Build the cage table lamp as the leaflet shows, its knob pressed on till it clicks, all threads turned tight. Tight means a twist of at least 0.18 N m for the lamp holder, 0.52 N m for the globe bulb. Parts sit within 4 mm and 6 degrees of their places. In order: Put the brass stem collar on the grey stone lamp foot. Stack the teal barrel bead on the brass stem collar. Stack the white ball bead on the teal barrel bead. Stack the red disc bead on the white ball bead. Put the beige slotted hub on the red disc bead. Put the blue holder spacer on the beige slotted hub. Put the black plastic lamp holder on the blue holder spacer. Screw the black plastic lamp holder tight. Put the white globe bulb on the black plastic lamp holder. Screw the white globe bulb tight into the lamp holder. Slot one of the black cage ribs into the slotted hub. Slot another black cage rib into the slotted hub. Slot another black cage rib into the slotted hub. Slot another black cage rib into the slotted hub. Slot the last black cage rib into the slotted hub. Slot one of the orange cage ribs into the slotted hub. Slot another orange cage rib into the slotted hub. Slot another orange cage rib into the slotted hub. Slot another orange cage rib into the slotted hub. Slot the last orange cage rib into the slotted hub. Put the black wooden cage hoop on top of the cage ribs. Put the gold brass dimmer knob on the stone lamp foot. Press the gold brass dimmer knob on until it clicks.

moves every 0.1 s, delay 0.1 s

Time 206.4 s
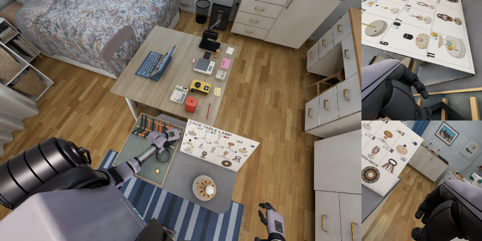C567 R603712208506597523539477589015t515532624i522562625m505561625r489540566l473537560e534638129 L488739316506596526403512477006t515468624i522439625m505456574r489460566l473463560e423651243 E544567

L499512504
L500510503
L500509502t500499500i500501500
Lt500495500i499504500
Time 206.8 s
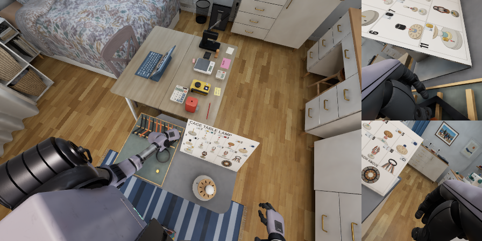C567 R603712208506597523539477589015t515532624i522562625m505561625r489540566l473537560e534638129 L487744317506596526403512477006t515468624i522439625m505456574r489460566l473463560e425652247 E544567

hold
Lt500496500i499505500
L500500499i500501500
Lt501496499i500505498l500500499
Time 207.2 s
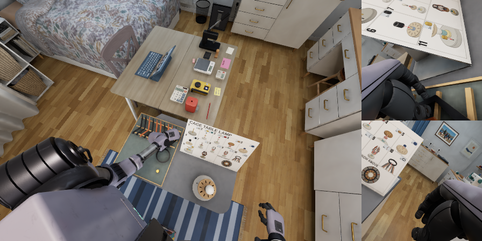C567 R603712208506597523539477589015t515532624i522562625m505561625r489540566l473537560e534638129 L487745318506596526403512477000t515465624i521442626m505456574r489460566l473463560e426652248 E544567

Lt501491497i499509496m500500497r500500497l500500497
Lt502488496i499512495
Lm500500497r500500497l500500497
Lt502488496m500500497r500500497l500500498
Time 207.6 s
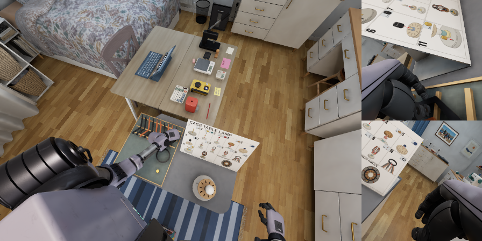C567 R603712208506597523539477589015t515532624i522562625m505561625r489540566l473537560e534638129 L487745318506596526403512477000t514463624i521444625m505456571r489460563l473463557e426652248 E544567

Li499511496m500500497l500500498
Lt503489496m500500497r500500497l500500498
hold
Li499512495m500500497r500499497l500499498
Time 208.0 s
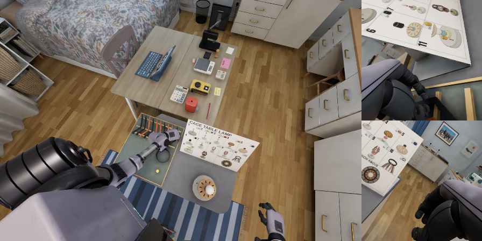C567 R603712208506597523539477589015t515532624i522562625m505561625r489540566l473537560e534638129 L487745318506596526403512477000t513462624i521444625m505456568r489460560l473463555e426652248 E544567

hold
R499499501500499500500 L500499500
R492495507502494499500 L500491500m500500497r500499498l500499498
R485491513505489498500 L499482499500499498500
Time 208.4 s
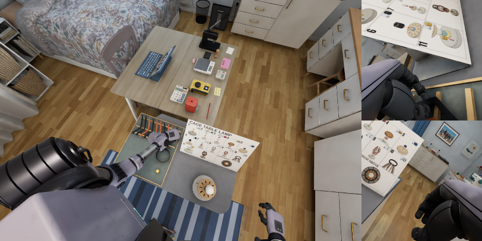C567 R603711209506597523538476590015t515532624i522562625m505561625r489540566l473537560e534638129 L487744318506596526403512477000t514463624i521444625m505456565r488459558l473462553e426652248 E544567

R477487519507483497500 L497472495502499494500
R471484525509478496500 L494466490504499490500
R468481528511475494500 L495462482507498485500t504489497m500499499r500499499l500499499
R467480529512474493500 L497460474509498482500
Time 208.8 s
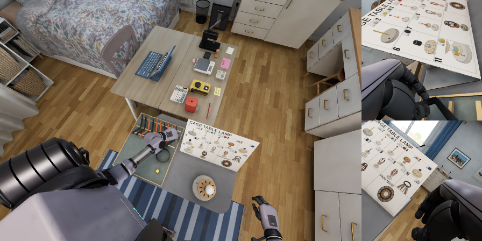C567 R592705218503594535511465593015t515532624i522562625m505561625r489540566l473537560e535637128 L486731315515594530406523476000t514463624i521444625m505456563r488458556l472461551e418650241 E544567

R466479530513473492500 L502461467509499482500
R465479531514472491500 L507463465508500484500
R466480530516473490500 L514467466507503486500
R466480530517474490500 L521470466506507487500
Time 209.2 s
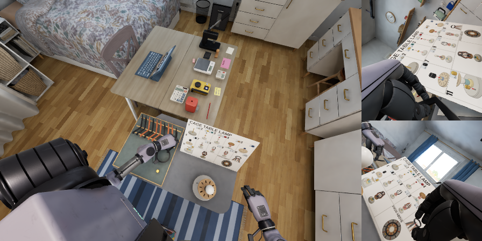C567 R577696232498585553470449581015t515532624i522562625m505561625r489540566l473537560e536639132 L489715301536583542414548479000t514463624i521444625m505455562r488457555l472460551e405643228 E544567

R466481530517475489500 L527475468506515488500
R467481530518475487500 L533478471506521488500
R467481530520476487500 L537481474507526487500
R468481529520478487500 L539485476509529486500
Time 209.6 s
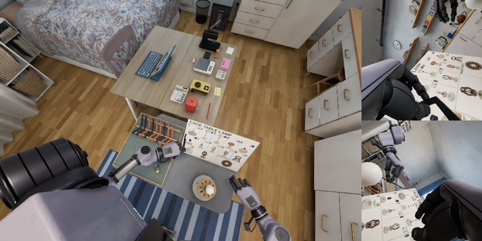C567 R562687245490570571435441549015t515532624i522562625m505561625r489540566l473537560e533645143 L502704288558572538422562503000t514463624i521444625m505455562r488457555l472460551e402641225 E544567

R470483526519481488500 L539488478511530486500
R475486523517484490500 L539490479512529486500
R481490517513488492500 L539492479513527485500
R487493512509492494500 L539493481514525485500
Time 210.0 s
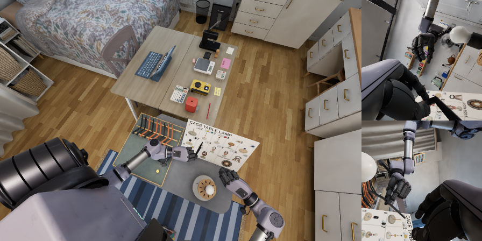C567 R550680256481551584417446514015t515532624i522562625m505561625r489540566l473537560e529649156 L519699277583552519445571544000t514463624i521444625m505455562r488457555l472460551e412647234 E544567

R493497506505495497500 L535493483514523486500
R498499502 L532494485512520487500
L525496489509515490500
L516497492507510493500t504488496i499511496
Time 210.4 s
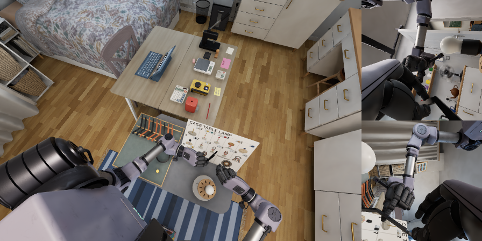C567 R548678259478547586414449506015t515532624i522562625m505561625r489540566l473537560e527651161 L534695269595532500477568569000t514463624i521444625m505455562r488457555l472460551e430652243 E544567

L508498496
L503500499501502499500
hold
L500500500
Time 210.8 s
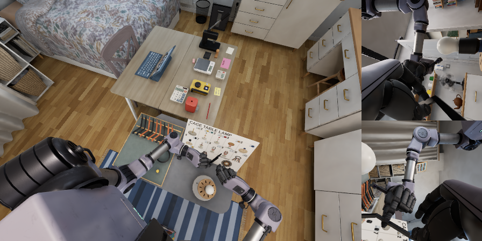C567 R547679259477547585414448506015t515532624i522562625m505561625r489540566l473537560e527651161 L537694267596528495485566574000t515463624i521444625m505455562r488457555l472460551e436652246 E544567

R500500501
R500502508497500500500
R499505516494500500500
R497507520494500501500
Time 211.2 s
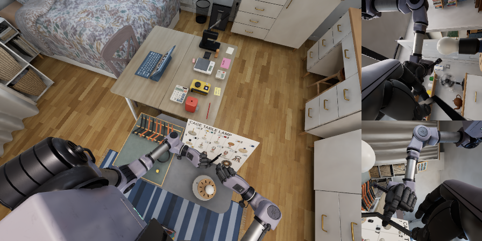C567 R547679261477549584415449507015t515532624i522562625m505561625r489540566l473537560e527651162 L537694267596528495485566573000t515463624i521444625m505455562r488457555l472460551e436652246 E544567

R497508519495500501500
R497508516
R497508514
R497507510
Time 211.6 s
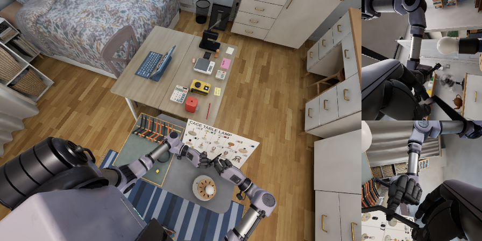C567 R546683268477553581415448510015t515532624i522562625m505561625r489540566l473537560e525652172 L537694267596528495485566574000t515463624i521444625m505455562r488457555l472460551e436652246 E544567

R498505506t500502500i500499500m500499500
R499502503t500506500i500496500m500496500
hold
Rt500505500i500496500m500496500
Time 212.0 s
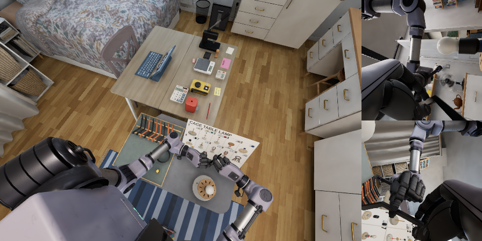C567 R545685271477553581415448510009t515535625i522560625m505559625r489540566l473537560e524652176 L537694267596528495485566574000t515463624i521444625m505455562r488457555l472460551e436652246 E544567

Rt500505500i500496500m500496500
Rt500505500i500496500m500496500
Rt500501500i500495500m500501500
Rt501507498i500498499m500498499
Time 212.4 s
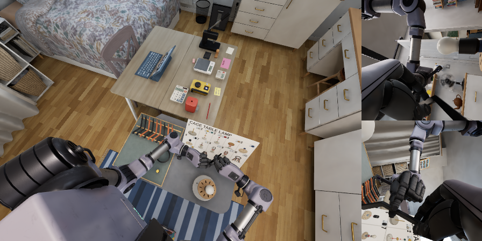C567 R545685271477554581415448510002t514539625i521556626m505556626r489540566l473537560e524652176 L537694267596528495485566574000t515463624i521444625m505455562r488457555l472460551e436652246 E544567

Rt502518493i499493497m500493496r500500498l500501498
Rt504527488i499489495m500488494r500500497l500500497
Rt504529486i499486494m500487493
Rr500500497l500500498
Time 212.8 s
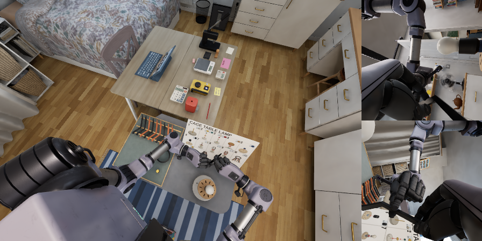C567 R545685271477554581415448510000t514541624i521556625m505556625r489540564l473538558e524652176 L537694267596528495485566574000t515463624i521444625m505455562r488457555l472460551e436652246 E544567

Rt504527487r500500497l500500498 Lt502488496
Rm500487493l500500498
Rr500500497l500500498
hold
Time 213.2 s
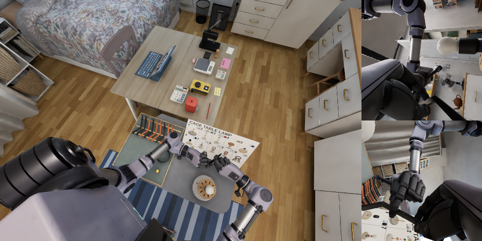C567 R545685271477554581415448510000t514541624i521556625m505556625r489540561l473537555e524652176 L537694267596528495485566574000t514463624i521444625m505455562r488457555l472460551e436652246 E544567

Rr500501497l500501498
Lt502491497i499509497
Lt501497499i500503499
Rt505527487i499486494r500501498l500501498 Lt500501500i500499500
hold
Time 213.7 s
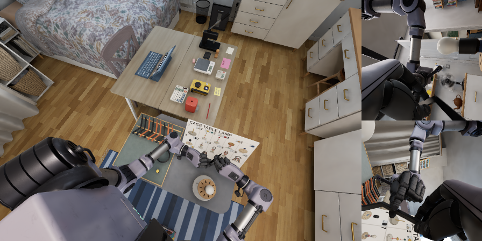C567 R546685271477554581415448510000t514541624i521556625m505556625r488541557l473538553e524652176 L537694267596528495485566574000t514464624i521443626m505455562r488457555l472460551e436652246 E544567

Lt500501500i500499500
Li500499500
Rr500501500l500501499 Lt500503500i500497500
Lt500504500i500496500
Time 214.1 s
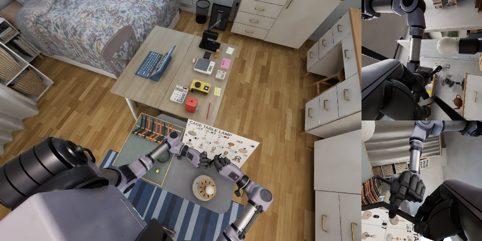C567 R546685271477554581415448510000t514541624i521556625m505556625r488542556l472539551e524652176 L537694267596528495485566574002t514465624i521441626m505455562r488457555l472460551e436652246 E544567

Lm500501502r500501502l500501501
L499500500m500501506r500501505l500501504
Lt501502500i500499500r500502508l501503505
L500500500m500500506r500502507l501502506
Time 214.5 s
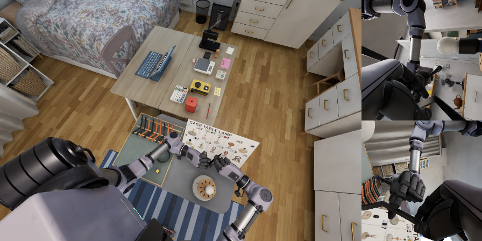C567 R546685271477554581415448510000t514541624i521556625m505556625r488543556l472540550e524652176 L537694267596528495485566574007t514469624i522438626m505456566r488458559l473461553e436652246 E544567

Lm500500506r500501505l500501505
Lm500500505r500500503
L499500500m500500504r500500502
L491498500l500500501
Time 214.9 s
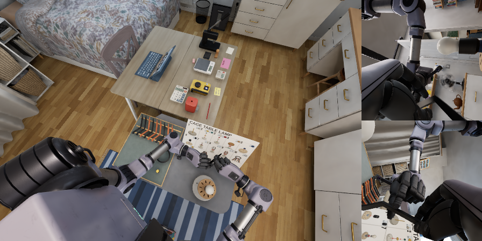C567 R545685271477554581415448510000t514541624i521556625m505556625r488543556l472540550e524652176 L537694267596528495485566574008t515470624i522437626m505456573r489460565l473463559e436652246 E544567

L481495501500500501500t500499500i500502500
L470494504499498504500t500497500i500503499
R499500498500500499500 L465496508497496507500t501489497i499512496m500500498r500500498l500500499
R496499489500502498500 L461501516494493514500t500499500i500500501m500501500r500500501l500500501
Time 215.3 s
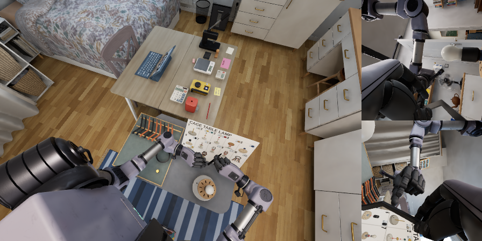C567 R546685271477554581415448510000t514541624i521556625m505556625r488543556l472540550e524652176 L527693269595532497480566573005t515468624i522440625m505456574r489460566l473463559e428652244 E544567

R492497477499504496500 L458506523492490519500t501494498i500506498m500500499r500500499l500500499
R485495465499507496500 L459511525492488521500t499505502i500494502m500500501r500500501l500500501
R479492458500510497500 L461514528492487521500
R475491454500513499500 L463516531492485520500
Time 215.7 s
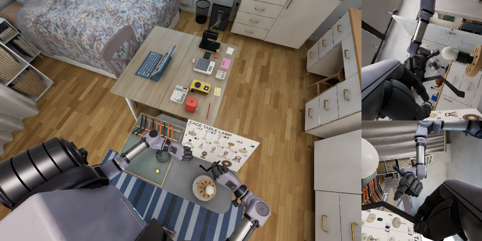C567 R541683260486556582413453517000t514542624i521556625m505556625r488543556l472540550e518652164 L510697279582557505452564560001t515465623i521443625m505457574r489460566l473463559e409648245 E544567

R473490454501515499500 L464518532492484518500
R473490453501514496500 L466520532492484517500
R474492451500513493500 L467522533493483517500
R477494451499510488500 L468522533495482516500
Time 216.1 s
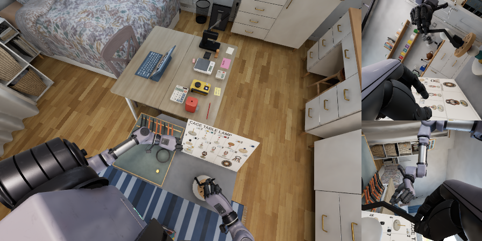C567 R531679239506556583417457535000t514542624i521556625m505556625r488543556l472540550e502643136 L493705293562578512425553539006t515468625i522439626m505457574r489460566l473463560e396643250 E544567

R480495451498508483500 L469523533495482516500
R483497454497507479500 L469525533496481515500
R487498460495505478500 L470527533497480515500
R490499469495503481500 L470529533498480515500
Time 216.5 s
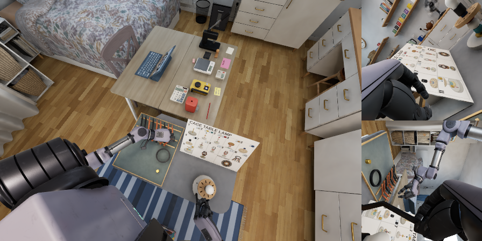C567 R523677219530554578413481546000t514542624i521556625m505556625r488543556l472540550e490623113 L479716307538590519408536513006t515468625i522439626m505457574r489460566l473463560e391640252 E544567

R495499480496502486500 L474530532499480514500
R498500489497501492500 L478533530500480513500
L483533525501482512500
Rt505526488i499485493m500487494 L490530518501488509500
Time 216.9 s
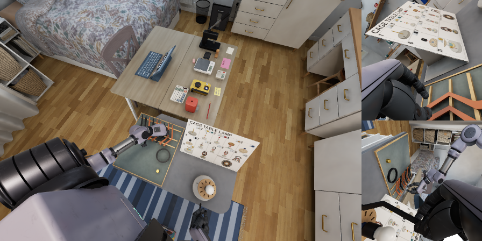C567 R521677211541552575412499548000t514542624i521556625m505556625r488543556l472540550e481611108 L467729320514596524403518485006t515468625i522439626m505457574r489460566l473463560e396643252 E544567

L496523511501494505500
L498514506501497503500
hold
hold
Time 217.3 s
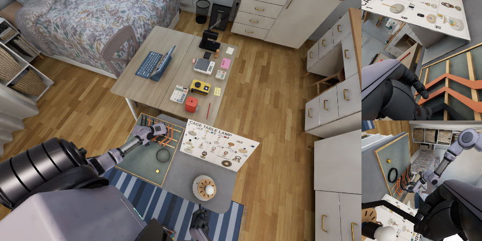C567 R522677211541553575413499548000t515541624i521555625m505555625r488543556l472540550e480611108 L465737325506597525403512477006t515468625i522439626m505457574r489460566l473463560e404646253 E544567

hold
R503500506 L499507501
R508501512501499499500 L499514502
R511501517501498499500 L499515503
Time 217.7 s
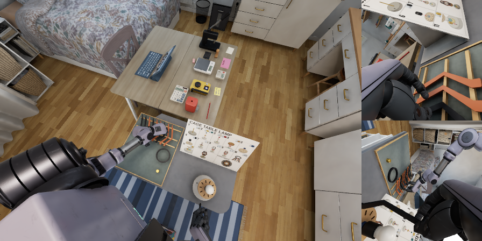C567 R522677213541552575412499548000t515541624i521555625m505555625r488543556l472540550e480612109 L465739325506596526403512477006t515468625i522439626m505457574r489460566l473463560e405647253 E544567

R512501518501498499500 L500513503
R511502517 L499510502
R510504516500499499500 L500508502t501497500i500502500
R507506510500499499500 L500505502t500494500i499505500
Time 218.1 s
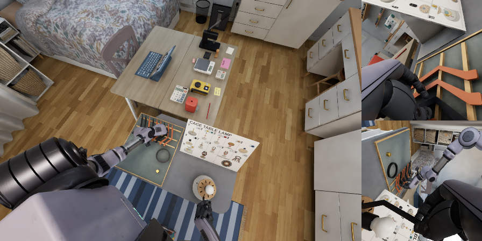C567 R527678220540551577411500546000t515541624i521555625m505555625r488543556l472540550e480621116 L465744326506596526403512477006t515468625i522439626m505457574r489460566l473463560e408648256 E544567

R503507504 Lt500494500
R500505500 Lt500494500i499506500
Lt501494498i499506498l500500499
Lt503484494i499516493m500500498r500500498l500500498
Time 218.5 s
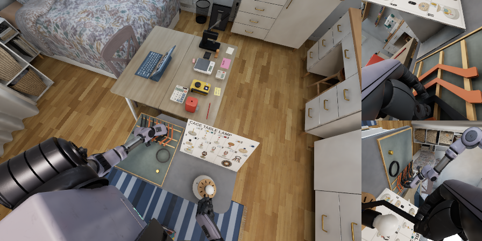C567 R529680222539550577411500545000t515541624i521555625m505555625r488543556l472540550e481625120 L465745327506596526403512477000t514464625i521442627m505457574r489460566l473463560e409648257 E544567

Lt504475488i498525486m500500497r500500497l500500497
Lt504473487i498527485m500500497
Lt506473488i498527486m500500497r500500497l500500497
Lm500500497r500500497
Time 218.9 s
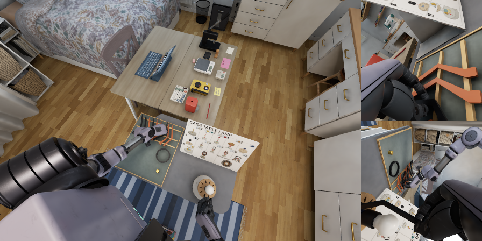C567 R529680222539550577411500546000t515541624i521555625m505555625r488543556l472540550e481625120 L465745327506596526403512477000t510461623i521445625m505456571r489460563l473463557e409648257 E544567

Lt511475489m500500497l500500498
Lt512474489m500500497r500500497l500500498
hold
Lt513474488m500500497r500499497l500499498
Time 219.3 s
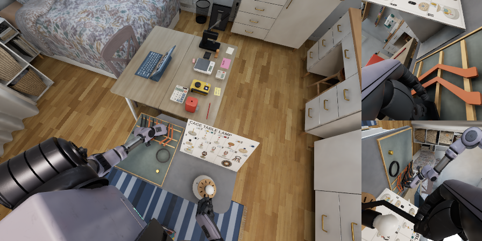C567 R528680222539550577411500546000t515541624i521555625m505555625r488543556l472540550e481625120 L465745327506596526403512477000t508460623i521447625m505456567r489460560l473463554e409648257 E544567

R500501500
R500503500 Lt514474488m500500497r500499498l500499498
R500504500
R500504500
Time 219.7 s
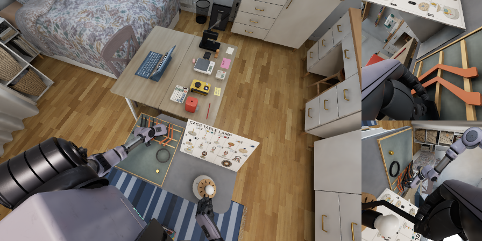C567 R528681222539550577411500546000t515541624i521555625m505555625r488543556l472540550e481625120 L465745327506596526403512477000t509460623i521446625m505456564r488459557l473461552e409648257 E544567

R501504500 Li498525486m500499499r500499499l500499499
R501505500
R500505500 Lt513475488r500499499l500499499
R499505500
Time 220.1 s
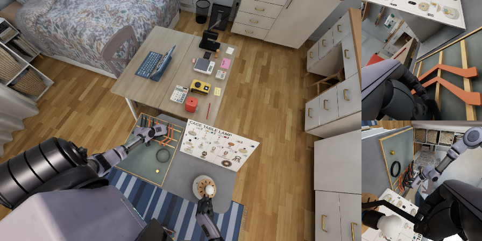C567 R529683222539550577411500546000t515541624i521555625m505555625r488543556l472540550e481626120 L465745327506596526403512477000t511460623i521447625m505455563r488458556l472461551e409648257 E544567

R500505500
R500504500
R500502500
hold
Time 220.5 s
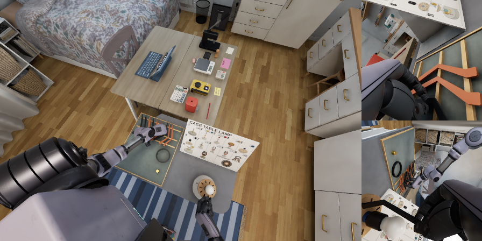C567 R529684222540550577411500546000t515541624i521555625m505555625r488543556l472540550e481626121 L465745327506596526403512477000t513460623i521446625m505455563r488457555l472460550e409648257 E544567

hold
Rt503524489i499487494m500488494 L500490499
Rt501511496i500494498m500495498 L501480499498500500500
Rt500499500i500501500m500500501 L502474499489499499500
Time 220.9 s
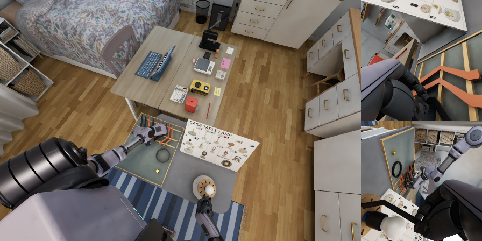C567 R529684222539550577411500546000t515541624i521556625m505555625r488543556l472540550e481626121 L465742326506597525403512477000t514460623i521446625m505455563r488457555l472460550e408648256 E544567

Rm500501500 L505471499479497498500t511475488i498526485
Ri500501500 L507473498472496497500
Rt501500500m500501499 L509475495468495497500
Rt500499500i500502500m500502500 L510478494466495497500
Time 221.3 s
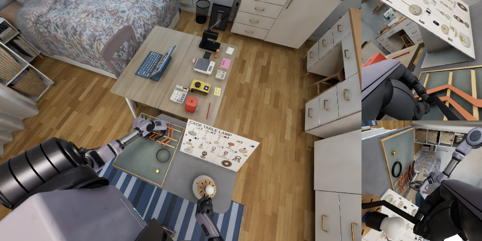C567 R529684222539550577411500546003t514539625i521557625m505557625r488543556l472540550e481626121 L467731324508599494405506469000t516461624i521446625m505455563r488457555l472460550e403645261 E544567

R500500499t500496500i500504500m500504500 L511479493465494497500
R498498497 L512480493466493498500
R496495492t500496500m500502500r500499503l500499503 L513480491466492499500t505474488
R494490489r500499505l500499504 L514481489466492499500
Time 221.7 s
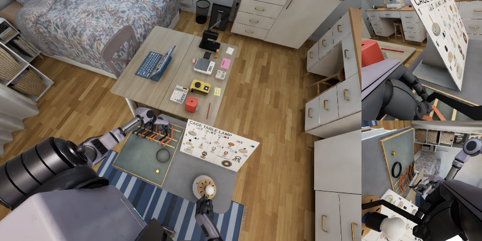C567 R528684221539550577411500546010t514535625i522561625m505561625r488543556l472540550e481626120 L472722319514585449408491461000t518461624i521445625m505455563r488457555l472460550e404643273 E544567

R493484487t501498500r500499505l500499504 L514483488465492499500
R492478486501500503500t500498500m500501500r500499506l500499505 L514484488466492500500
R493474488503501508500t500498500r500499505l500499504 L515484486466491500500
R497478495506502518500r500499504l500499504 L515485485467492501500
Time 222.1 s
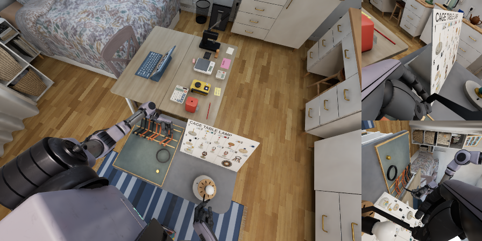C567 R525676215538551577411497546013t515533625i522561625m505561625r489541563l473538556e483618112 L479713312522550416413471459000t517462624i521445625m505455563r488457555l472460550e412643281 E544567

R500482503508503528500 L515485485466492501500
R505486511506504533500 L517485485466492501500
R506487515503503534500 L516487484467492501500
R506488519501502534500 L514487484467493502500
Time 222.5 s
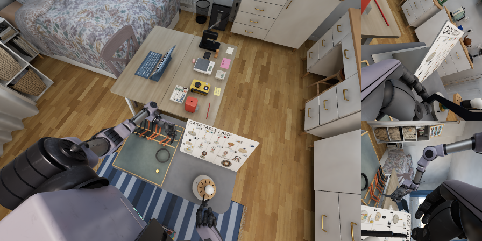C567 R524669218520557580423459549014t515532625i522561625m505562625r489540566l473538559e505613101 L486705305533505406419451469000t517463624i521444625m505455563r488457555l472460550e419644284 E544567

R509488521499501534500 L516487482466493502500
R511489523497501534500 L517487482467494502500t505472487
R511491525495500534500 L517488481466495503500
R511493527494499533500 L516488482467496503500
